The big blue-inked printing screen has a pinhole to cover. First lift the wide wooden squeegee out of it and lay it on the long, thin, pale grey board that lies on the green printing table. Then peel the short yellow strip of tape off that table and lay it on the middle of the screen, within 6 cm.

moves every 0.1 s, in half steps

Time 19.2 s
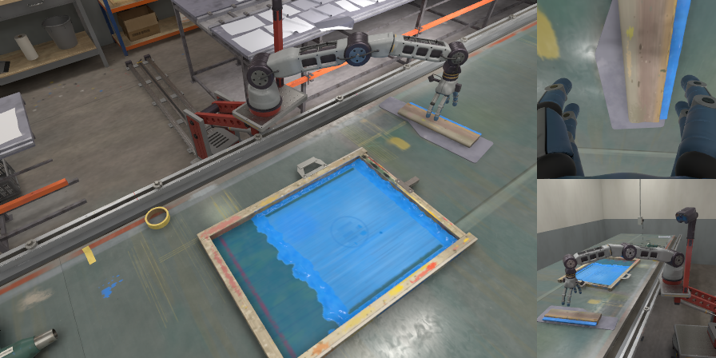C548 R677740560506599492577500564126t518426646i518574647m482574646r482426647e580676582

B500500449
B500501442
B500500435
B500500429
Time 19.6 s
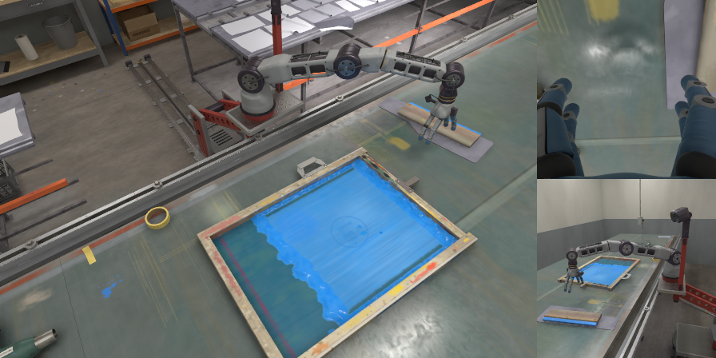C548 R658740519505599491587500550126t518426646i518574647m482574646r482426647e566676557

B500500424
B500500421
B500500419
B500500418
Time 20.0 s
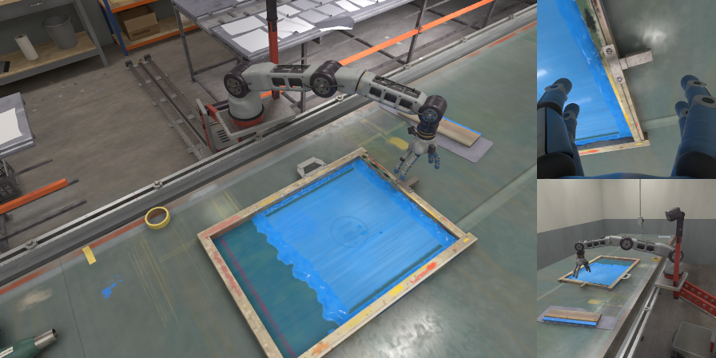C548 R622740469503599490596500529126t518426646i518574647m482574646r482426647e541676528

B500500418
B500500420
B500500423
B500500427
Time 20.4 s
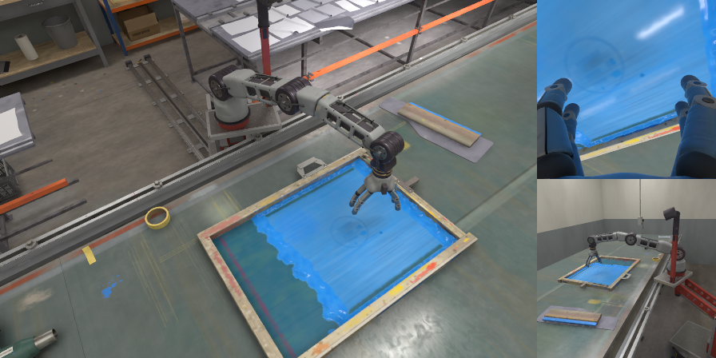C548 R573740428500599490600500505126t518426646i518574647m482574646r482426647e509676504

B500500432
B500500438
B500500445
B500500453
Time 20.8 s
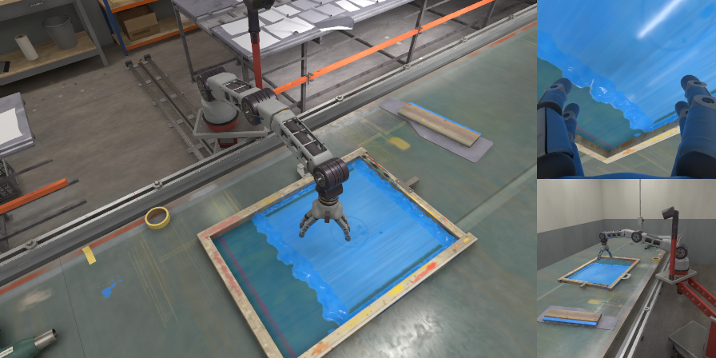C548 R529740405499599490599500486126t518426646i518574647m482574646r482426647e480676492

B500500462
B500500472
B500500482
B500500492
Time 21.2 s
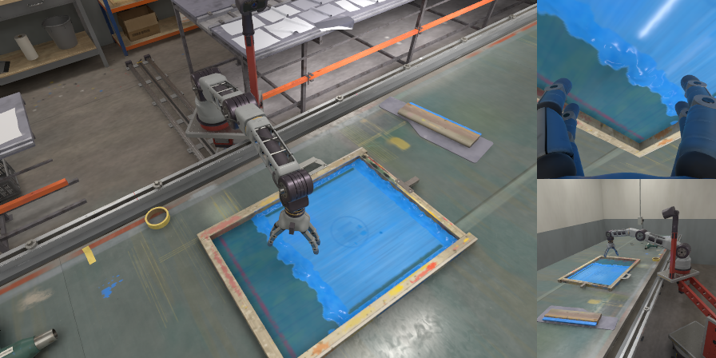C548 R507740397498599490597500478126t518426646i518574647m482574646r482426647e466676488

hold
hold
R469500501500502500500t500504500i500497500m500497500r500502500
R435500504t500507500i500493499m500493500r500506499
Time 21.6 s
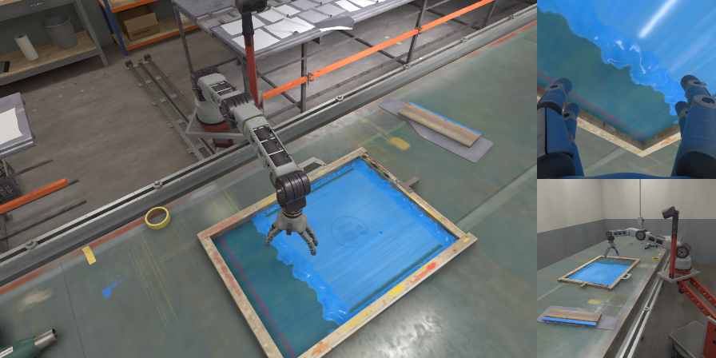C548 R504741397497599490597500477126t518426646i518574647m482573647r482427647e464673488

R408496508500504500500t500510500i500491499m500490500r500509499
R396500508500506500500t500511500i500490499m500490500r500510499
R383500509498508500500t500509500i500490500m500490500r500510500
R377500510498508500500t500507500i500489500m500489500r500511500
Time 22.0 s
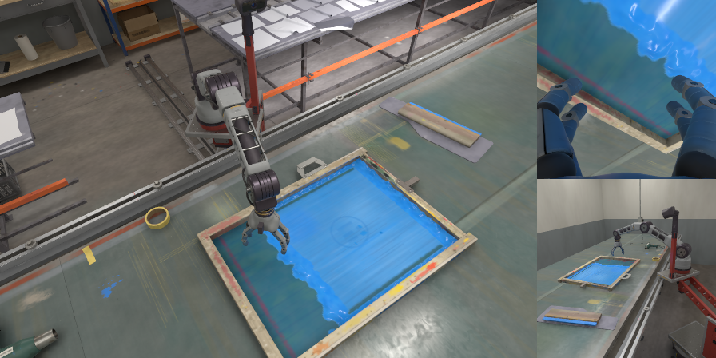C548 R482740399497599489596500473106t518440647i518561646m482561647r482439646e452656491

R375498511500508502500t500505500i500489500m500489500r500511500
R375500509500510502500t500505500i500489500m500488500r500512500
R375500509500510502500t500506500i500489500m500489500r500511500
R375500509500510502500t500507500i500488500m500488500r500512500
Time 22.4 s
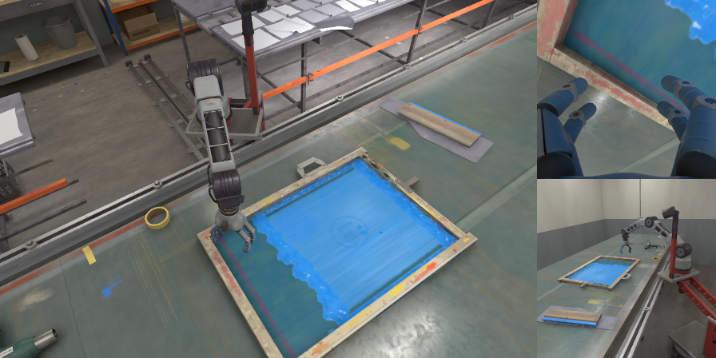C548 R455740401496599489594500466086t518446647i518548646m482548647r482452647e439645494

R377498510500510500500t500508500i500488500m500488500r500512500
R377500510498510500500t500509500i500488500m500488500r500512500
R375500509498512502500t500509500i500488500m500488500r500512500
R375500509500512502500t500509500i500488500m500489500r500512500
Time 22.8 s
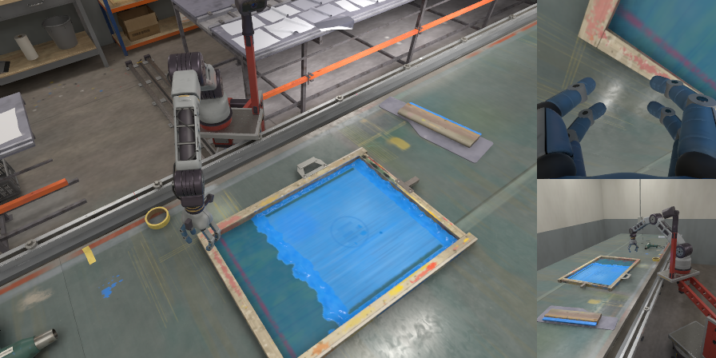C548 R429740402495599488591499459062t518457647i518535646m482534647r482466647e426640496

R375498509500510502500t500509500i500495500m500495500r500505500
R375500511500510502500t500509500i500495500m500495500r500505500
R375500509498512502500t500510500
R375500509498512502500t500503499i500495499m500494499r500505499
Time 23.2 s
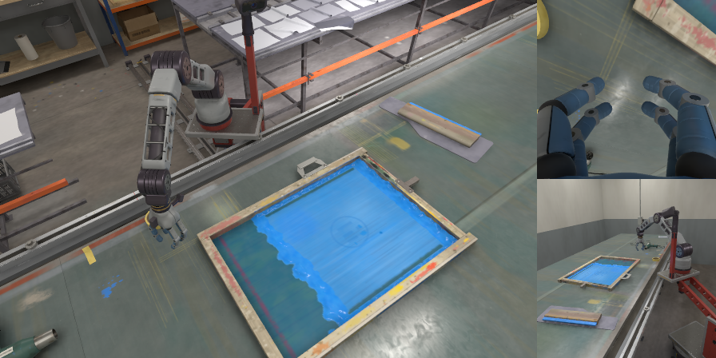C548 R402740404494599488588500452044t518468647i518527646m482527647r482473647e413639498

R377500510500512502500t500514496i500478493m500478493r500522493
R377500510500510502500t500502500i500499500m500501500r500501500
R375502509500510502500t500503501m500505501r500496501
R375504511498512502500
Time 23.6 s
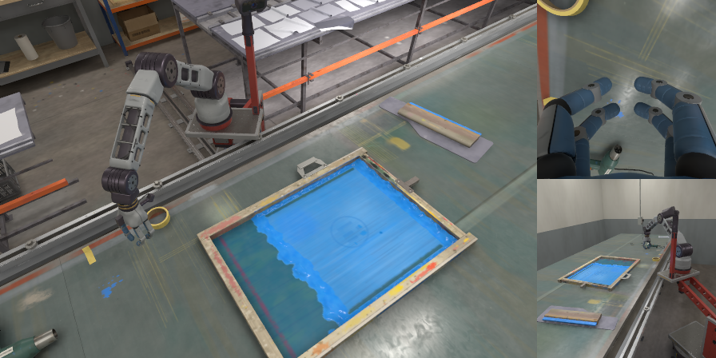C548 R375740406492599488584500445030t518474646i518520645m482521646r482480645e400641498

R375504509498510502500
R375504509498510502500
R377510510500510502500
R379510510500510502500
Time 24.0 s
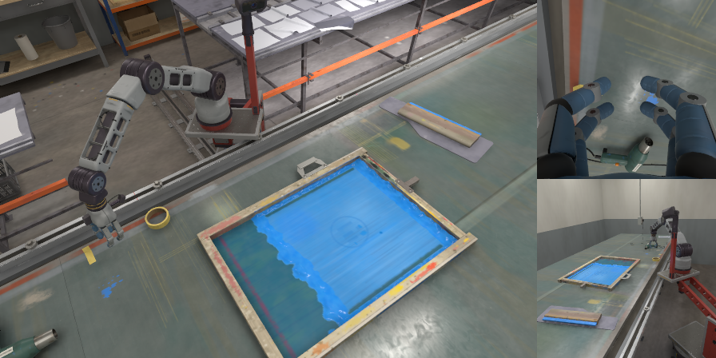C548 R348742408490599487579500439035t518474647i518525646m482526646r482475646e387646498

R383514509500508502500
R392518508500506502500
R406520508498506502500
R420520508498506500500
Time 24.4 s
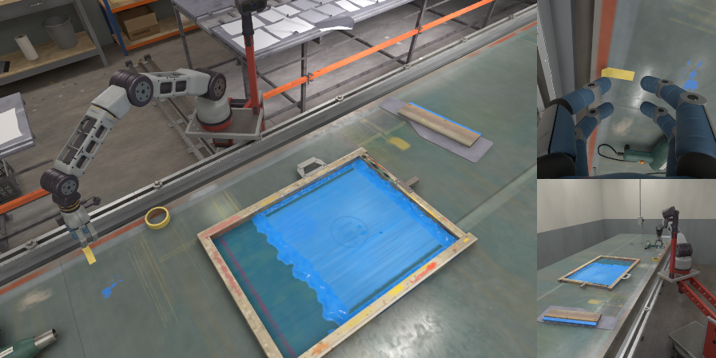C548 R325745410489599487576500435035t518474647i518525646m482526646r482475646e375656497

R437518505
R447518502500502502500
R457516504500502502500
R463516505
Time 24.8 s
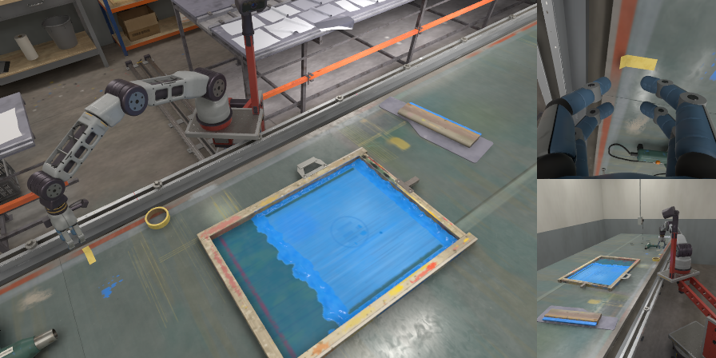C548 R313749411489599487574500433035t518474647i518525646m482526646r482475646e368664497

R480510501500502500500
hold
R500500500
hold
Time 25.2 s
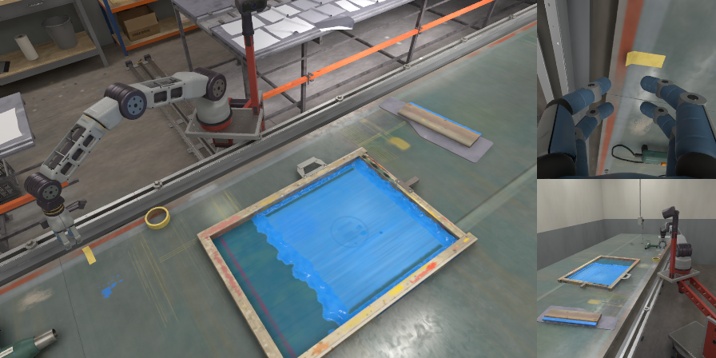C548 R310750411489599487574500432035t518474647i518525646m482526646r482475646e367667496

hold
hold
hold
R498500502
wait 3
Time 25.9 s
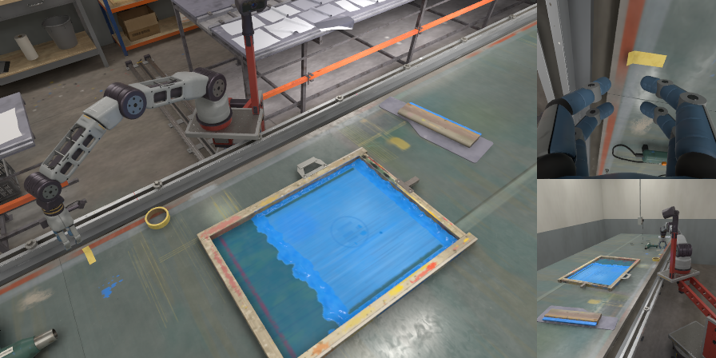C548 R310750411489599487574500432035t518474647i518525646m482526646r482475646e367667497

R508520501500510500500
R514540500500520500500t500504499i500495499m500495499r500505499
R514550500500522502500t500501500i500500501m500499500r500500501
R510548500500520502500
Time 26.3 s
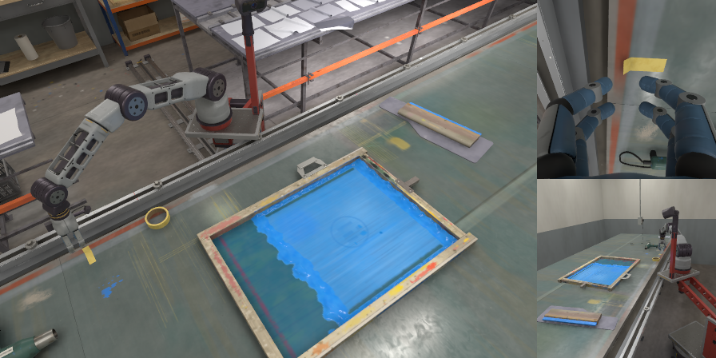C548 R312757411487598489566500425031t518476646i518523646m482523646r482477646e368668495

R506544499500512500500i500502501r500498501
R502540498i500501500
R498530498
R498524498
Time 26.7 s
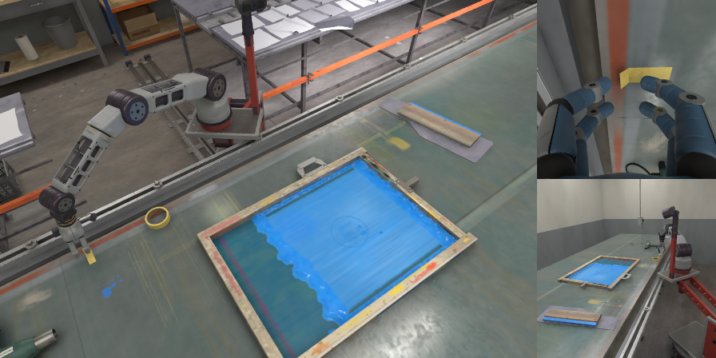C548 R313765411486599490562500421033t518475646i518525647m482524646r482475647e368672494

R498518498
R498514498
R498508500
R498504500
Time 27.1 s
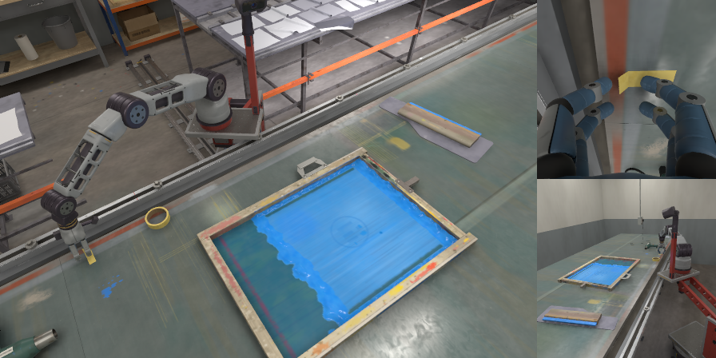C548 R312768411486599490562500421034t518475646i518525647m482524646r482475647e367674493

hold
hold
Rt500501500i500498500m500499500r500503500
Rt500505500i500495500m500496500r500506500
hold
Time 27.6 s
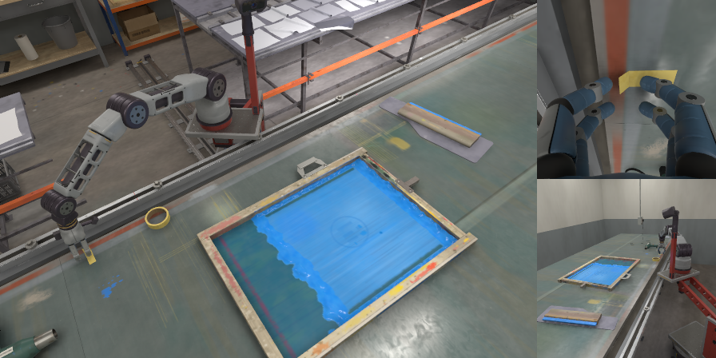C548 R312768411486598490562500421031t518477646i518523647m482523646r482477647e367674493

Rt500505500i500495500m500496500r500506500
Rt500505500i500495500m500496500r500506500
Rt500505500i500495500m500496500r500506500
Rt500505500i500495500m500496500r500506500
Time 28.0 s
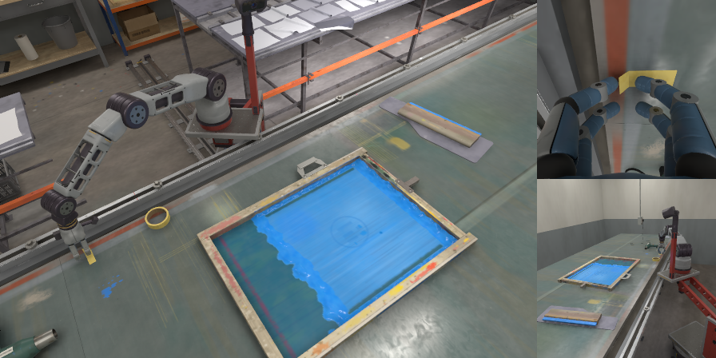C548 R312768411486598490562500421018t518484646i518517647m482519646r482484647e367674493

Rt500505500i500495500m500496500r500506499
Rt500505500i500495500m500496500r500506499
Rt500505500i500495500m500496500r500506500
Rt500505500i500494500m500496500r500505500
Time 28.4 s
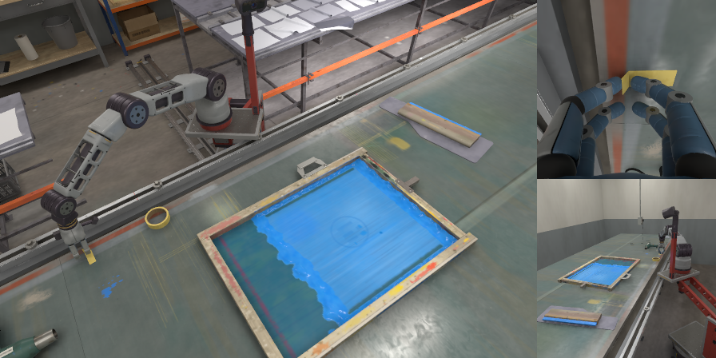C548 R312768411486598490562500421007t518490646i518512647m482514646r482491646e367674493

Rt500505500i500494500m500496500r500505500
Rt500505500i500494500m500496500r500504500
Rm500495500
Rt500499500i500499499
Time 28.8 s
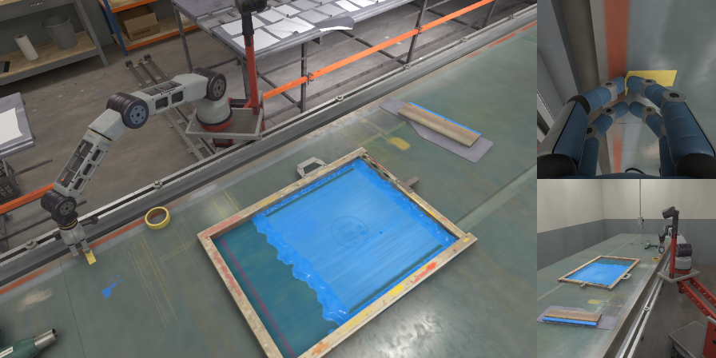C548 R312768411486598490562500421000t518494647i518508648m482510647r482495647e367674493

Rm500495500
Rt500502499i500496498m500498499r500503499
Rt500517492i500478489m500480489r500521488
Rt500528483i500461474m500465475r500537473
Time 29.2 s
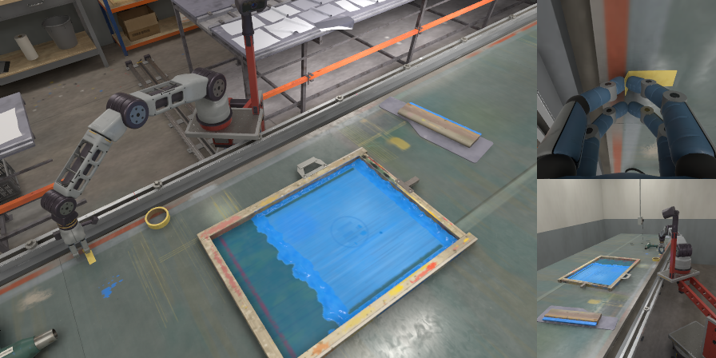C548 R312768411486598490562500421000t518494646i518507647m482508646r482496647e367674493

Rt500534475i500453460m500456463r500545460
hold
R502492500i500454461m500457465
R502484498t500532477r500543462
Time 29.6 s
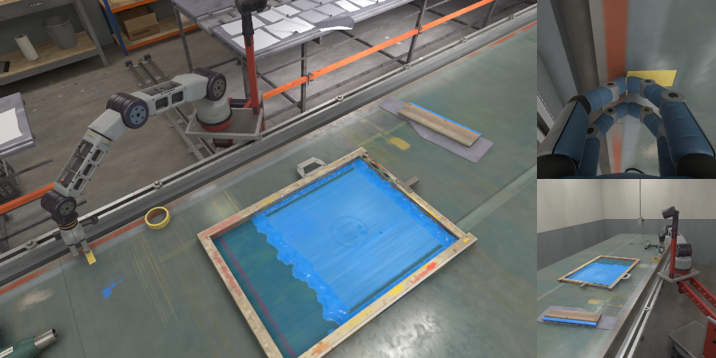C548 R312768410486598489562500421000t518496646i518506646m482506645r482498646e367674493

R505476495
R507474491
R510468489
R510464487
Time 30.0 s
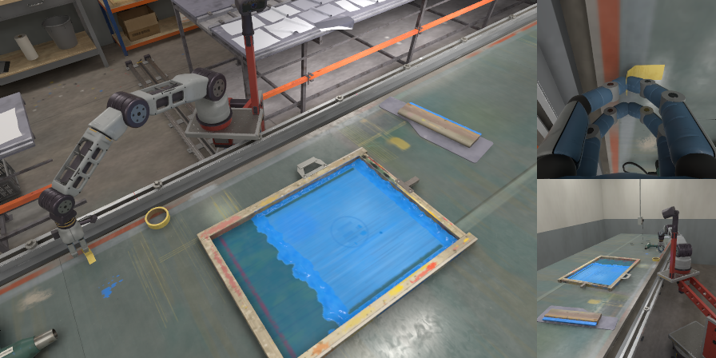C548 R314763409486598489562500421000t518496646i518505646m482506645r482497646e368673493

R513460484
R513462484
R513454484
R512452486
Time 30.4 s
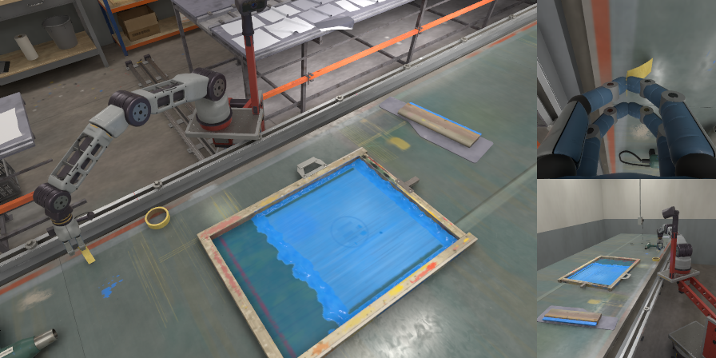C548 R316754405486598490562500421000t518496646i518506646m482506645r482497646e370671492

R510448487
R505448491
R505450495
R505456495
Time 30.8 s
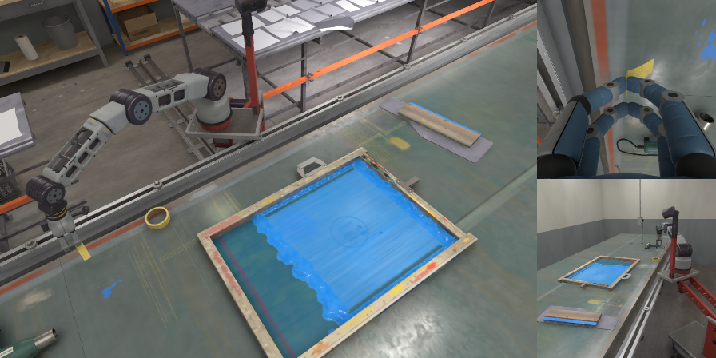C548 R318743403486598490562500421000t518496646i518506646m482506645r482497646e372670492

R503474496
hold
R500500500
hold
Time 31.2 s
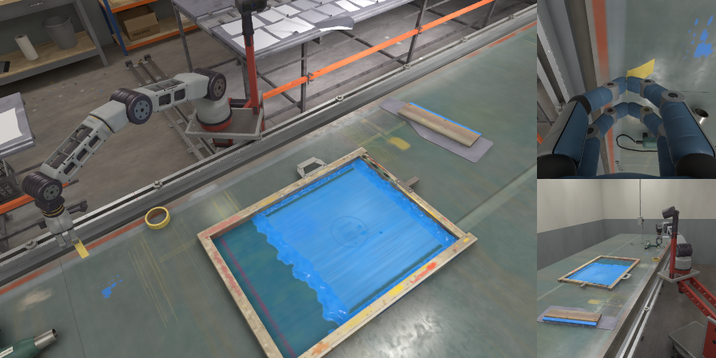C548 R319740403486598490562500421000t518496646i518506646m482506645r482497646e372669492

R504500501
R530500503500498500500
R562498503500494500500
R592498506500488500500
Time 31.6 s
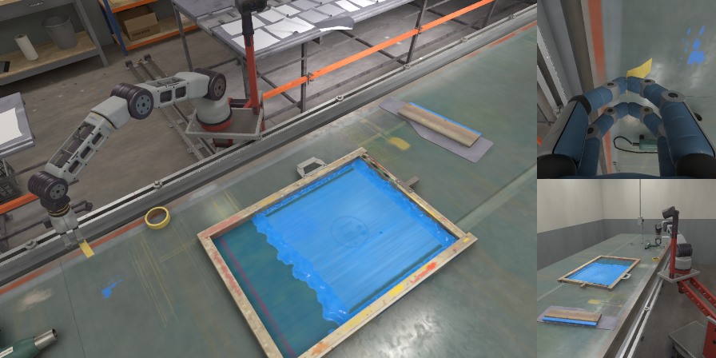C548 R325740403486598489563500423000t518496646i518506646m482506645r482497646e376663493

R608500508500486500500
R622500508500484500500
R632500510500480500500
R636498510500478498500
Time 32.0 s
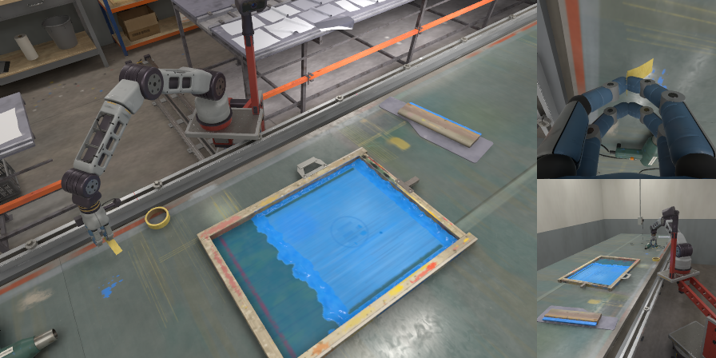C548 R350740405487598487572500431000t518496646i518506646m482506645r482497646e389647497

R636498510500478498500
R634502510500476498500
R634500510500476500500
R634500510500474500500
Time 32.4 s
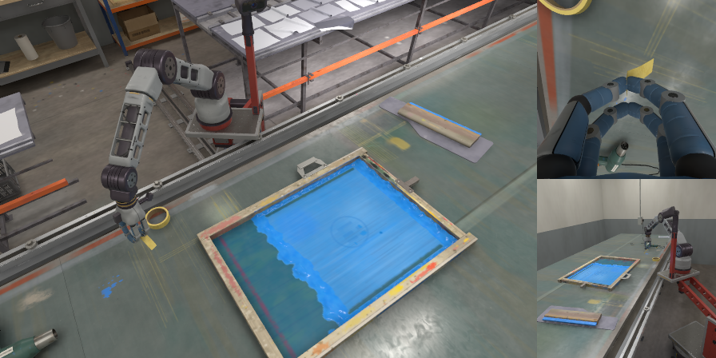C548 R379740408490598485583500444000t518496646i518506646m482506645r482497646e403637500

R634498510500474498500
R634500510502474498500
R634500510502474498500
R634500510500472500500
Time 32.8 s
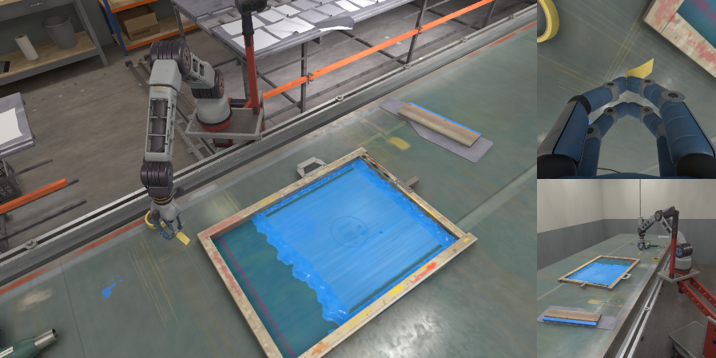C548 R408740410493598484592500462000t518496646i518506646m482506645r482497646e416633503

R634500510500472500500
R634500510500474498500
R634500510500474498500
R634498510500474498500
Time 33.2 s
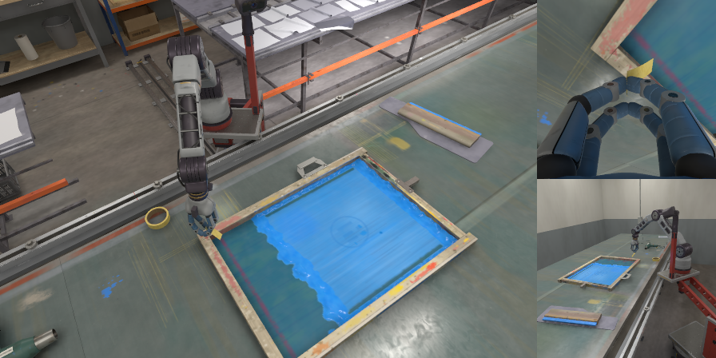C548 R437740413496598483598500481000t518496646i518506646m482506645r482497646e429631505

R634500508500474500500
R634500508500474500500
R634502510500476498500
R634502510500478498500
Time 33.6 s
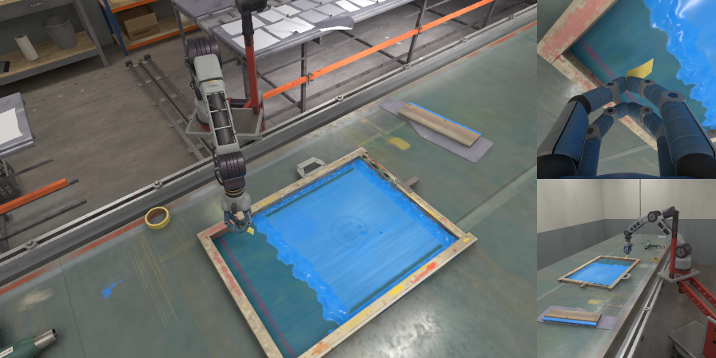C548 R466740415500598483600500499000t518496646i518506646m482506645r482497646e442633505

R634500510500478500500
R634500510500480500500
R634500510500482498500
R634500510500484498500
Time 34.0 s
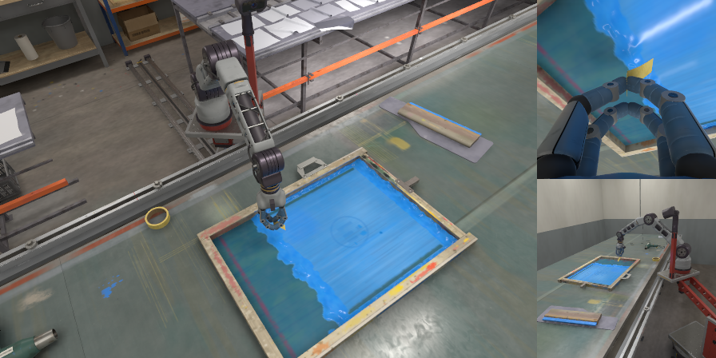C548 R495740417502599483599500514000t518496646i518506646m482506645r482497646e456639505

R634500510500486500500
R634500510
R632502510
R622506508
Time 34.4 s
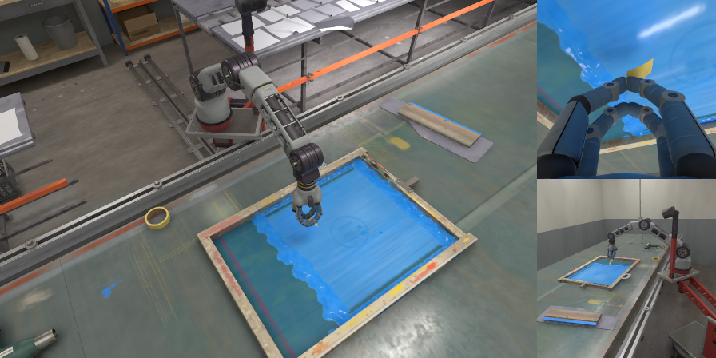C548 R524740420503599483598501520000t518496646i518506646m482506645r482497646e471650504

R612512507
R592526504
R568542502
R536550499
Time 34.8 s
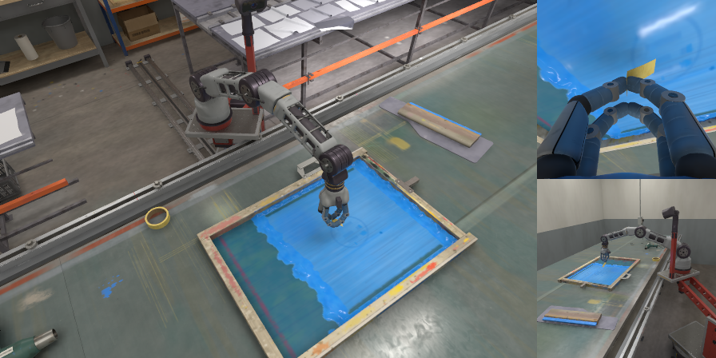C548 R543745421503599483598501520000t518496646i518506646m482506645r482497646e483666503

R512550498t500531478i500454460
R494546497
R486542498
R479534495
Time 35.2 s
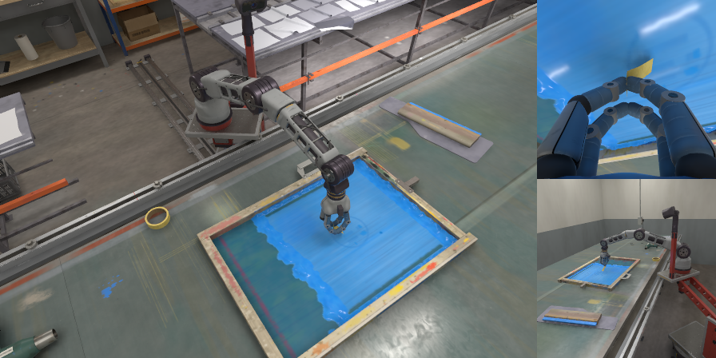C548 R544755420503599483598501520000t518496646i518505646m482506645r482497646e484671502

R477528494
R477526494
R480526497
R486528498
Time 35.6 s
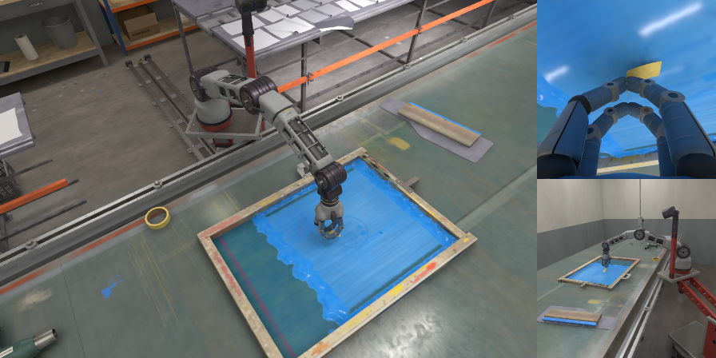C548 R539761419503599483598500520000t518496646i518505646m482506645r482497646e482670500

R490526499
R492524499
R494522499
R498518500
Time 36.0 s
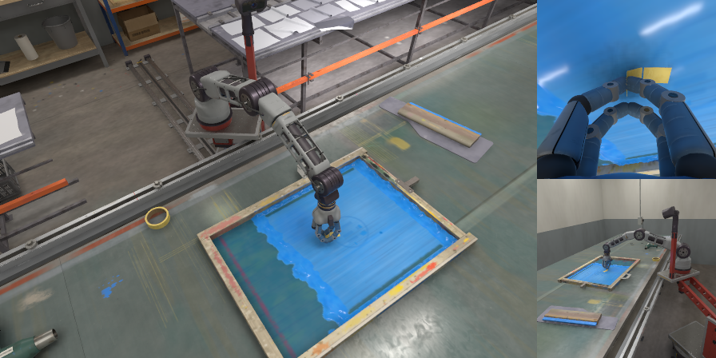C548 R537766419503599483598500520000t518496646i518505646m482506645r482497646e481671500

R498514498
R500508500
R500504500
hold
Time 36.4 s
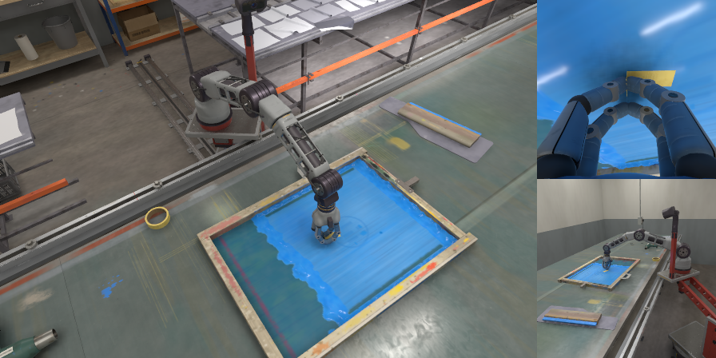C548 R537768419503599483598500520000t518496646i518505646m482506645r482497646e481672499

hold
R500500500t500517490i500473483m500475485r500526484
Rt501500500i500499500m500499500r500501500
R500498500t500499500i500501500m500501500r500499500
hold
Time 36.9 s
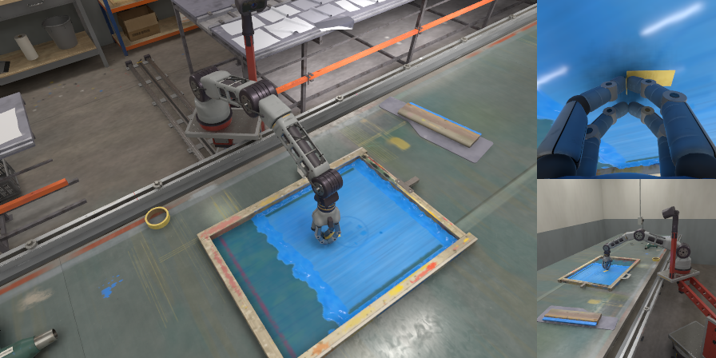C548 R537768419503599483598500520000t519494646i518508647m482509646r482495647e481672499

R500498500t500500499m500500499r500500499
Rt500500499i500500499r500500499
R500502500t500496499i500504499m500503499r500496499
R500506500t500490500i500509499m500508500r500490500
R500510500t500487501i500512500m500512501r500487501
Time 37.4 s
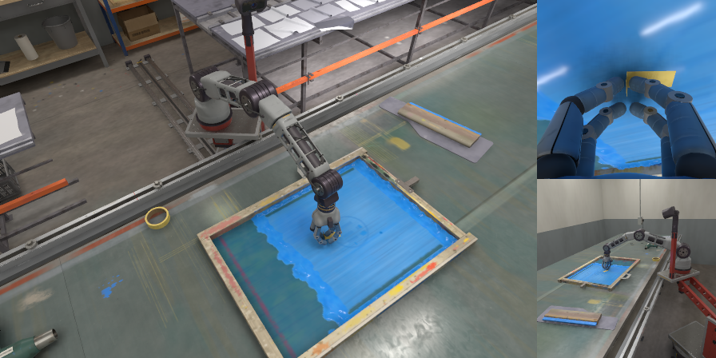C548 R537769419503599483598500520010t519487646i518513646m482513645r482490646e482672499

R500508500t500487501i500512501m500514502r500486501
R500506500t500489500i500512501m500514501r500487500
R500504500t500486500i500516501m500513500r500487500
R499490504t500483500i500521501m500513500r500487500
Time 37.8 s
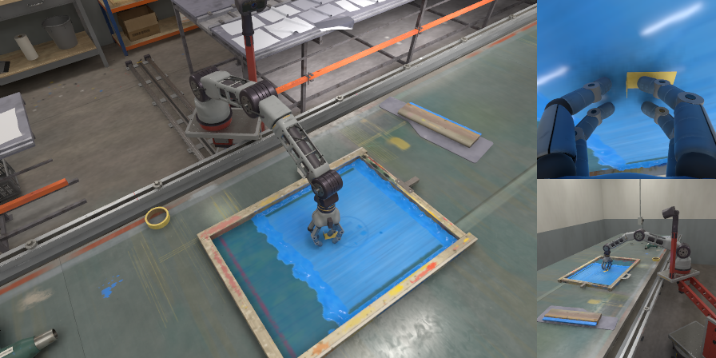C548 R537769419503599483598500520036t519472646i518524646m482529646r482474646e482673499

R499472506t500482500i500524501m500511500r500488500
R499448508t500493500i500514500m500507500
R496432512t500500501i500502500m500503500
R496418514i500496500m500499500
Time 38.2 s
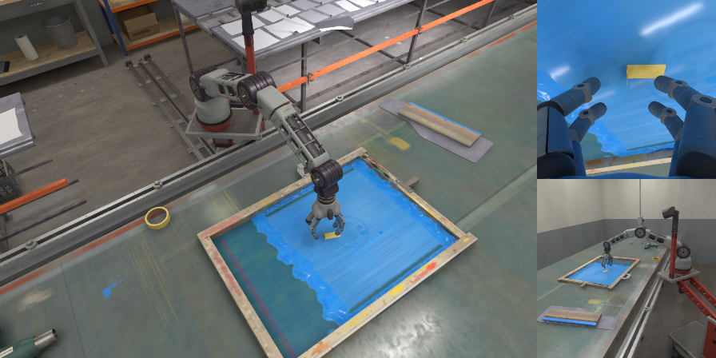C548 R537757421503598483598500520062t519462647i518541646m482537647r482465646e480665501

R498416514i500495500m500499500
R498424512t500501500
R498434512i500498500
R499444510
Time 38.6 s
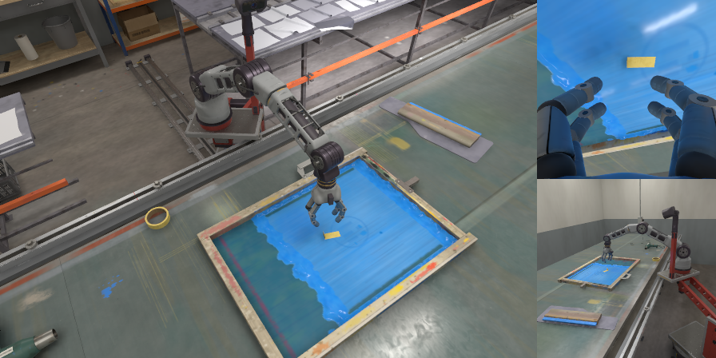C548 R536741424503598483598500520057t519464647i518537646m482536647r482464646e478656505

R499452508
R499470504
hold
hold
hold
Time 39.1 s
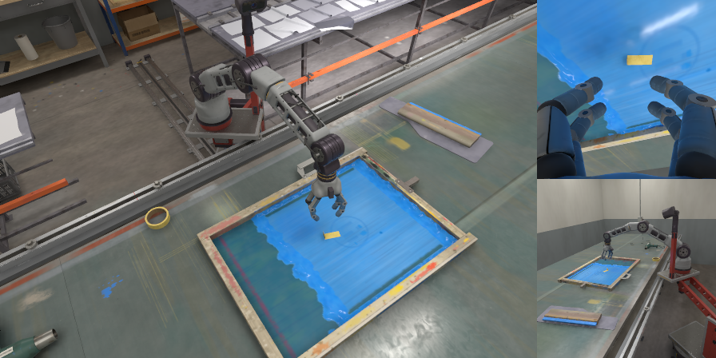C548 R536736425503599483598500520057t519464647i518536646m482536647r482464646e477653507

hold
hold
R500500498
hold
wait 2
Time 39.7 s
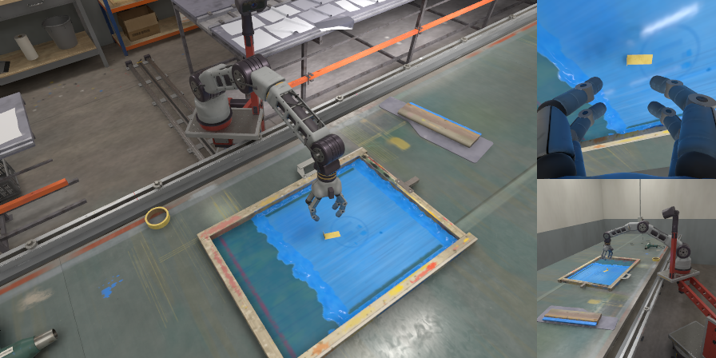C548 R536736424503599483598500520057t519464647i518536646m482536647r482464646e477653507

hold
hold
hold
hold
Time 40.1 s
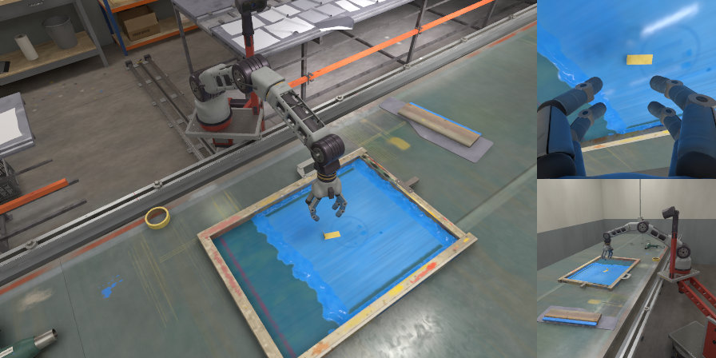C548 R536736424503599483598500520057t519464647i518536646m482536647r482464646e477653507

hold
